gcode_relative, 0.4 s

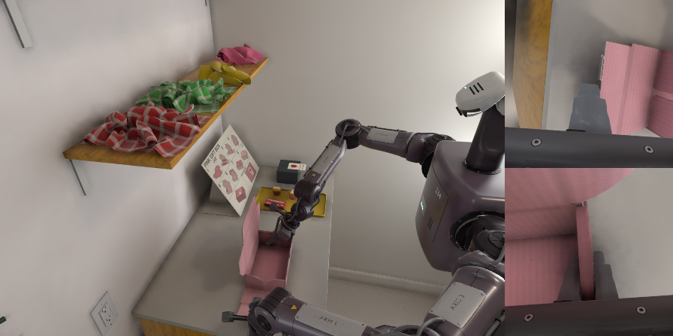R 615 -109 25, 60 2 -80, 1 -100 -3, 9. L 592 246 45, 27 -43 -86, 3 -89 45, 0. Base. Camera 433 752 911, 22 -82 -53, -97 -23 -5

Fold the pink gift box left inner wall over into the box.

T1 G91 G1 X0.2 Y0.5 Z-0.7 A-1.9 B-0.2 C-0.1 S7.1
T2 G91 G1 X1.5 Y-39.7 Z42.4 A1.8 B-0.2 C-0.4 S0.0
